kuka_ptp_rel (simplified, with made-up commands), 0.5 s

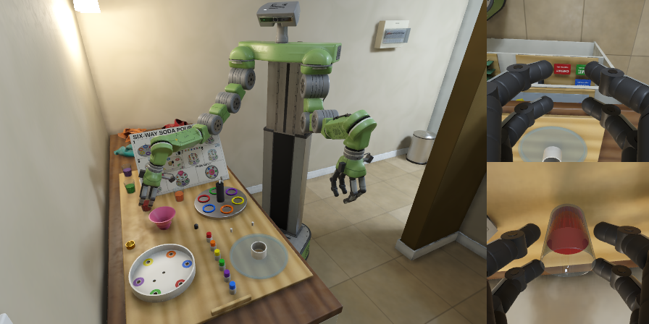R joints 0 55 0 42 136 95 104, 760 -258 63, 29 -26 -92, 67 74 0, 45, tips 18 -31 147, 18 30 146, -18 30 146, -18 -31 146. L joints 34 14 84 15 61 -149 -96, 495 477 192, 0 0 -100, 55 84 0, 26, tips 19 21 146, 18 -21 146, -18 -21 146, -18 22 146. Torso joints 734. Base. Camera 1322 587 719, -75 -47 -46, -53 85 -1

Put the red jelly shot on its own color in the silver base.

R: PTP_REL {A1 0.00, A2 0.08, A3 -0.06, A4 -0.09, A5 0.03, A6 -0.07, A7 0.05}
R: GRIP(14.6)
R: SET_thumb({thumb_x 0.0, thumb_y 8.9, thumb_z -0.5})
R: SET_index({index_x 0.0, index_y -7.8, index_z -0.1})
R: SET_middle({middle_x 0.0, middle_y -9.0, middle_z 0.1})
R: SET_ring({ring_x 0.0, ring_y 10.4, ring_z -0.6})
L: PTP_REL {A1 -0.01, A2 0.06, A3 -0.07, A4 0.00, A5 -0.02, A6 0.02, A7 0.00}
L: GRIP(26.3)
